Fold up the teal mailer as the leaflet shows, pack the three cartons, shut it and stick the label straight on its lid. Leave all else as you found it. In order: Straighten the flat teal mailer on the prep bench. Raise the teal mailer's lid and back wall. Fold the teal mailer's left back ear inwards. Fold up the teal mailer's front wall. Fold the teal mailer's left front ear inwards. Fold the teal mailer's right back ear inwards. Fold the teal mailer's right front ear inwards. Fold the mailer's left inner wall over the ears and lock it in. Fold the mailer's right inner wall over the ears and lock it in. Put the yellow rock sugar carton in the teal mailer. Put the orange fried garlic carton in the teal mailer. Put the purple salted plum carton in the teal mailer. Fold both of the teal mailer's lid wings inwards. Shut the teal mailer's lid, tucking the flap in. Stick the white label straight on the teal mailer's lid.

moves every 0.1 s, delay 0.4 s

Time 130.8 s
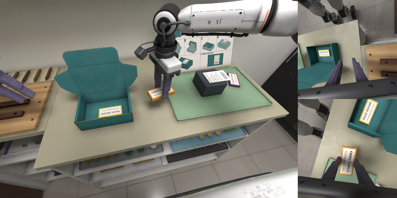C550 R506598341501600499460501592050e571520315 L397585322533594508408534478034e375549247 E488550

R441506495501507500500e440507487
R449512498501506501500e447513485
R467525500501504501500
R484536501501502501500
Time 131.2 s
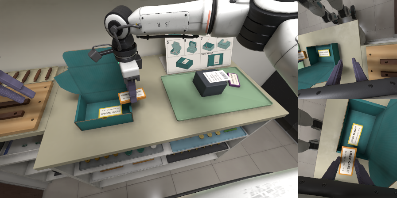C550 R477599336501600499470501596050e544522314 L397585322533594508408534478034e375549247 E488550

R495538502
R500533502
R501522501
R501512501
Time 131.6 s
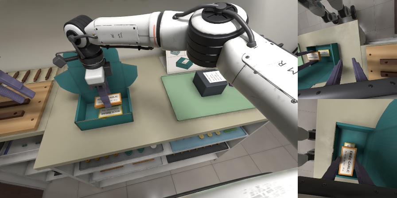C550 R458607334501600499478501598050e526530309 L397585322533594508408534478034e376549247 E488550

R500505500
hold
hold
hold
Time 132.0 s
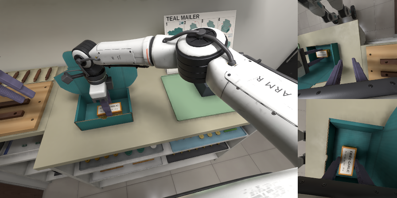C550 R457619335500600500478500598050e525536308 L397585322533594508409534478034e375549247 E488550

R501499501500500500514
hold
R500500500
hold
hold
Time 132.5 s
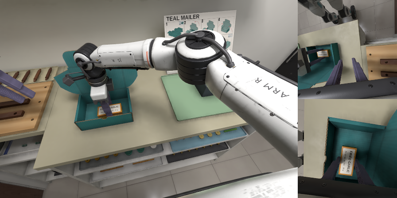C550 R457620334500600500478500598050e526536308 L397585322533594508409534478034e375549247 E488550

hold
R500496500
R500488500
R500475500
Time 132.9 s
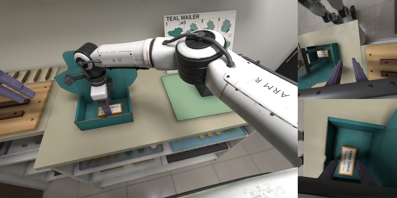C550 R457620335500600500478500598064e526536308 L397585322533594508409534478034e375549247 E488550

R500461500
R509457500500504500510
R526466501500510501500
R544478503500516502500
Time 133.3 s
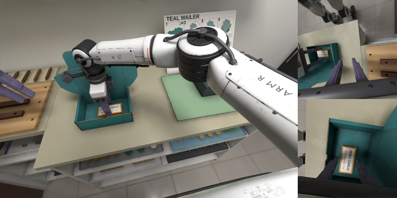C550 R457614335500600500478500598064e526533309 L397585322533594508409534478034e375549247 E488550

R558489505499521503500
R565496507499523503500e570488509
R567499510500523503500e569490502
R567500513500523503500e565494496
